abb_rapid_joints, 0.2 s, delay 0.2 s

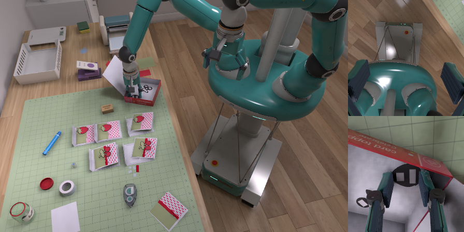R joints 41 31 104 -28 34 -60, 385 -490 21, 0 0 -100, 66 -75 0, 37. L joints -44 38 61 -14 95 45, 434 -66 378, 0 0 -100, 0 -100 0, 96. Torso joints 499. Camera 1005 118 862, -55 -34 -76, -52 85 0
T_ROB_R: MoveAbsJ [40.8,31.4,104.4,-27.6,34.1,-60.3], vmax, fine, tool0;
T_ROB_R: g_MoveTo 36.8;
T_ROB_L: MoveAbsJ [-44.3,38.2,60.7,-14.3,95.3,44.8], vmax, fine, tool0;
T_ROB_L: g_MoveTo 96.0;
Set_torso [499.2];

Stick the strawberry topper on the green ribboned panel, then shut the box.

T_ROB_R: MoveAbsJ [40.9,31.7,104.5,-27.8,33.8,-60.1], vmax, fine, tool0;
